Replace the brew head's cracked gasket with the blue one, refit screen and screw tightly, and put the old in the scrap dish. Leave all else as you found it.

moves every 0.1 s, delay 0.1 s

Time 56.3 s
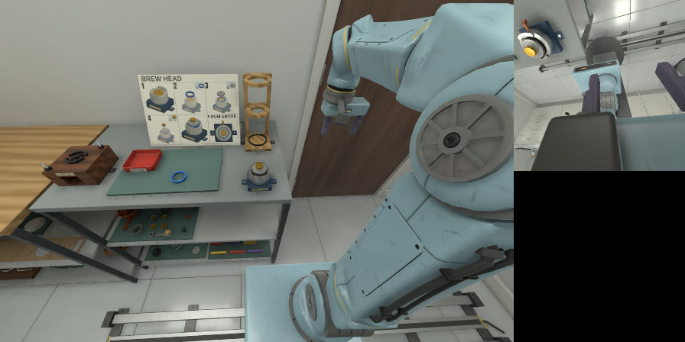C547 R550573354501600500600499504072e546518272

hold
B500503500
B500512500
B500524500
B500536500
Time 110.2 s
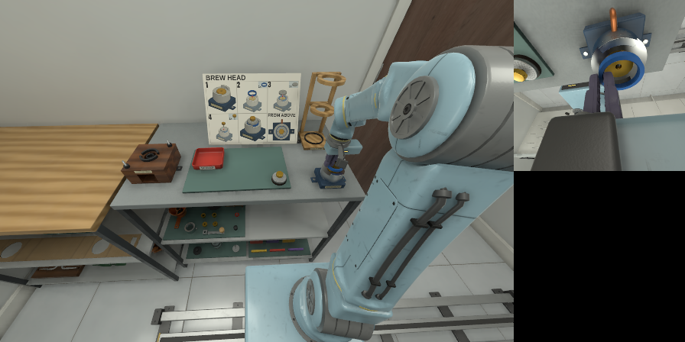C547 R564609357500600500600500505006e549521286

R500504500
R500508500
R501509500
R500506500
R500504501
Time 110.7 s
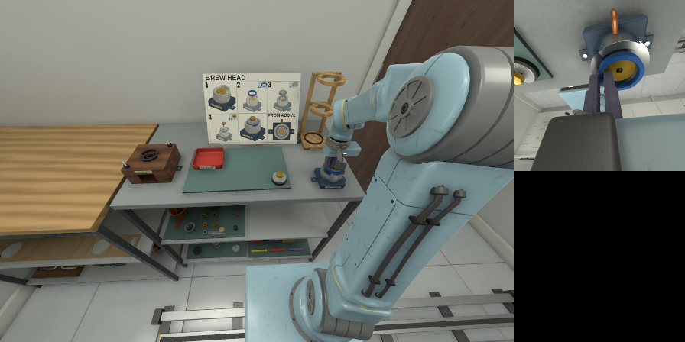C547 R564611357500600499600500505006e549521287

R500503501
R500502500
hold
hold
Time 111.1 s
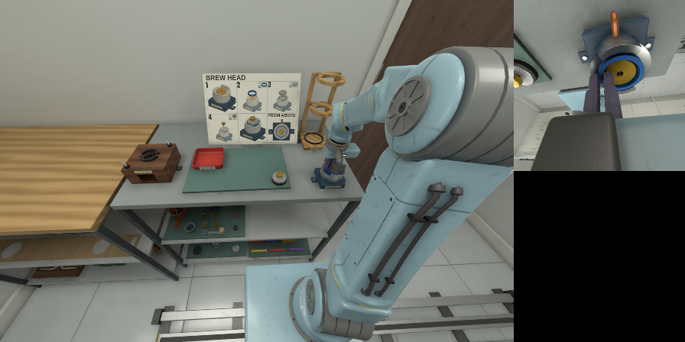C547 R564613357500600500600500505006e549521288

R500501500500500500514
hold
hold
hold
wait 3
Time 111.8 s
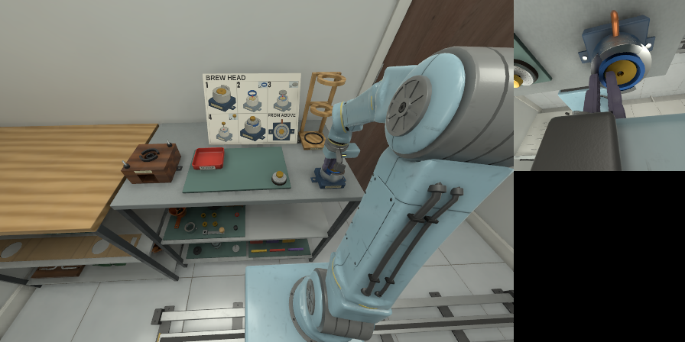C547 R564613357500600500600500505009e549521288

hold
R499496500
R498488500
R490483499500498500500
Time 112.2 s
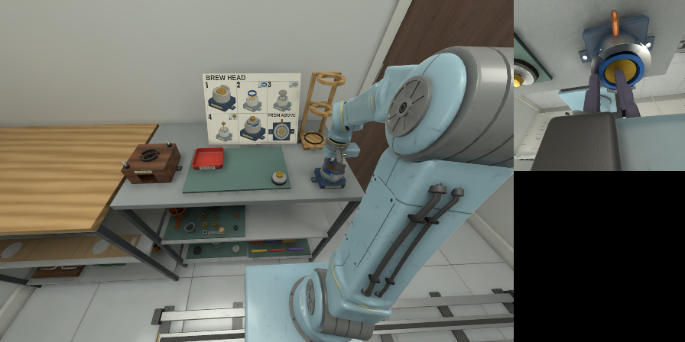C547 R563611357500600500600500505020e549521288

R476483497500495500500
R464488496500492500500
R457495496500490500500
R452500495500488500500
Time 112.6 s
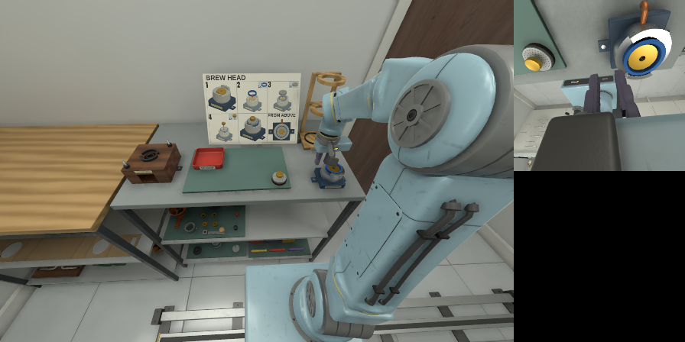C547 R552605356501600500599499514020e547520283

R451502495500488501500
R451502495500489501500
R451502495500489500500
R454506495500489500500
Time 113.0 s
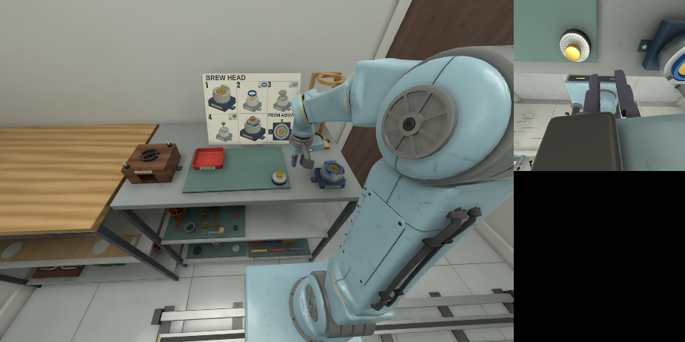C547 R531606354500600500595500531020e543519282

R460512496500490500500
R471517498500493500500
R484518499
R495514499500499501500
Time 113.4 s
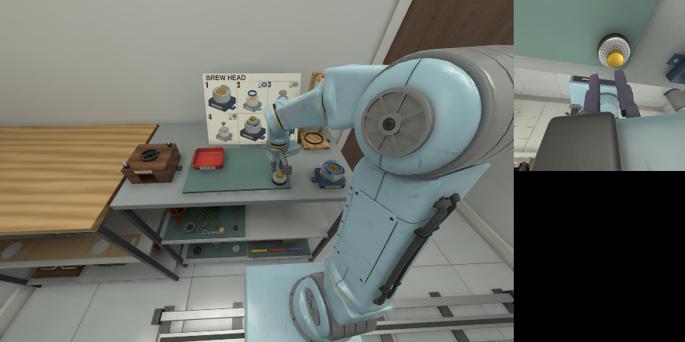C547 R516611353501600500591499542020e540520285

hold
R500501500
hold
hold
R501500500500500500540
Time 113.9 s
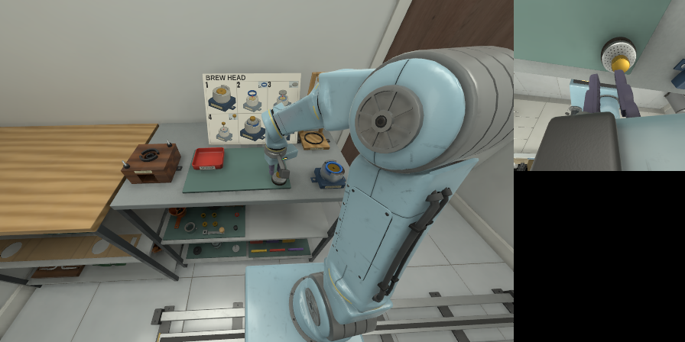C547 R515614353500600500590500543020e539521287

R501500500500500500540
R500500500500500500540
R500500500500500500532
hold
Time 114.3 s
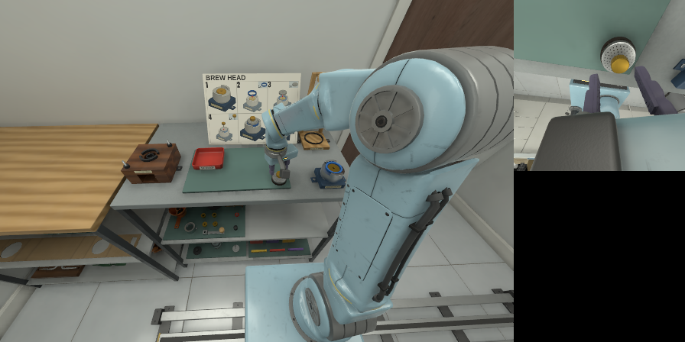C547 R515614353500600500590500543053e539521287

R500500500
R500502500499500502500
R501507500497500506500
R502515501496500507500
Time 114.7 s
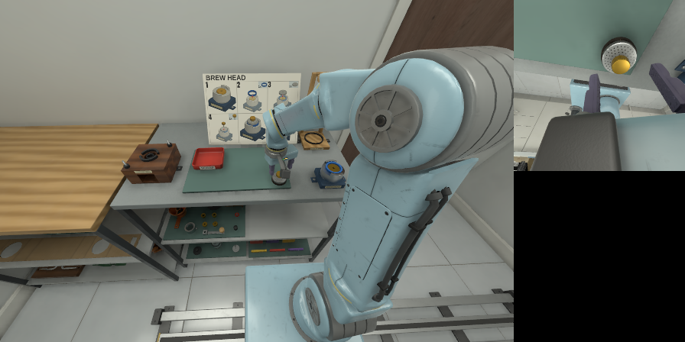C547 R515615353498600499590503543064e540521288

R501521501497500505500
R500521500
R500514500
R500506500
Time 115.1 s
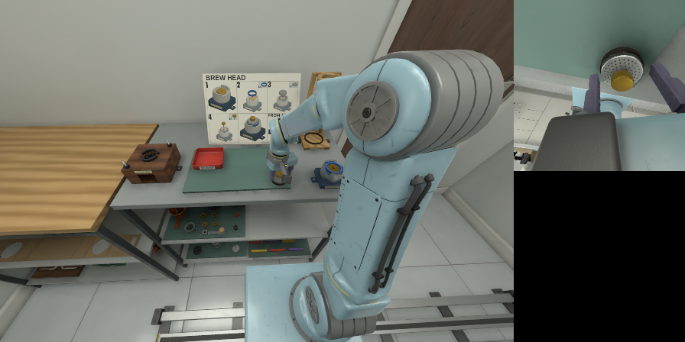C547 R516623353491600495590510543064e540523293

R500502500
hold
hold
hold
R501500500500500500487
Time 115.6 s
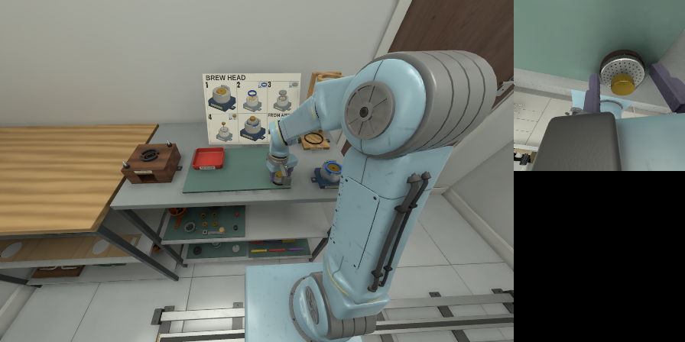C547 R516624353492600495590510543064e540523294

R502500501
R502500501
hold
hold
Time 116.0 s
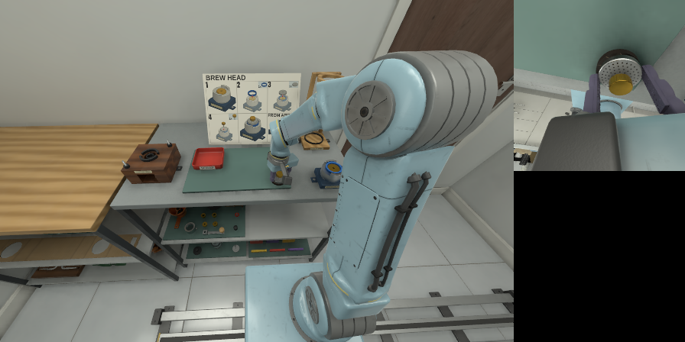C547 R516624353492600495590510543054e540523294

R500500500500500500497
hold
hold
R500500500500500500505
hold
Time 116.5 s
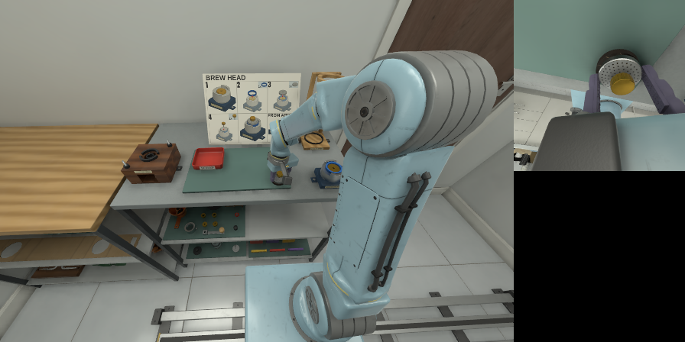C547 R516624353492600495590510543053e540523294

hold
hold
R501500500501500498500
R501501500504500493500
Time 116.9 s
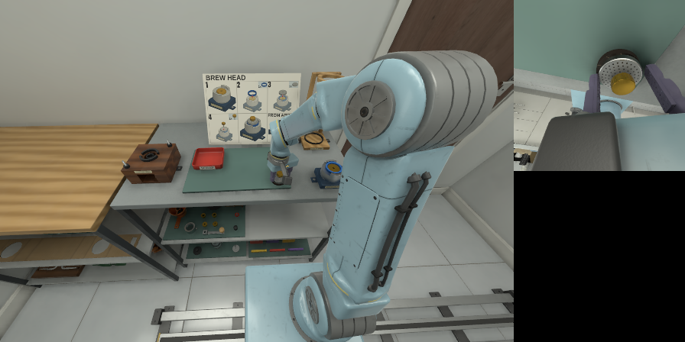C547 R516624353492600495590510543058e540523294

R501501501504500492500
hold
R500500500501500499500
hold
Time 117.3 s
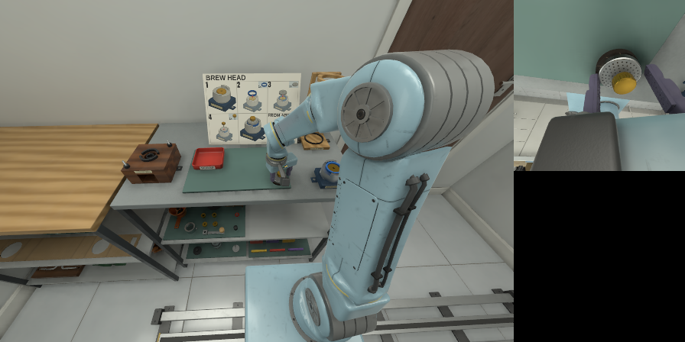C547 R516624353500600500590501543058e538523293

R500500500
R500500500500500500490
R500500500
hold
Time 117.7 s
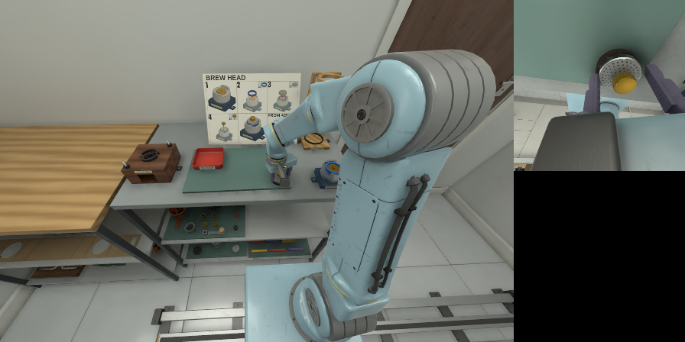C547 R516624353500600500590500543057e538523293

hold
hold
R500500500500500500494
R500498500
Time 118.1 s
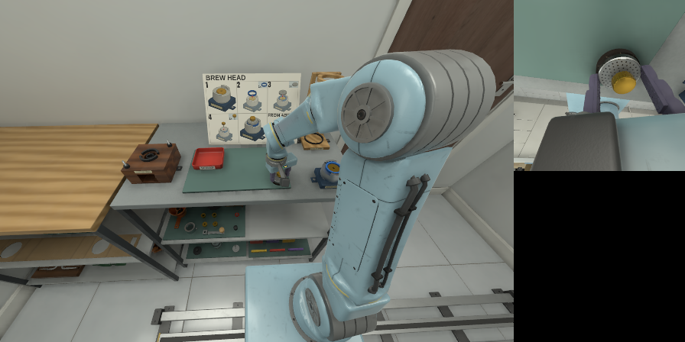C547 R516624353500600500590500543053e538523293

R500495500
R500490500
R500485500
R500485500
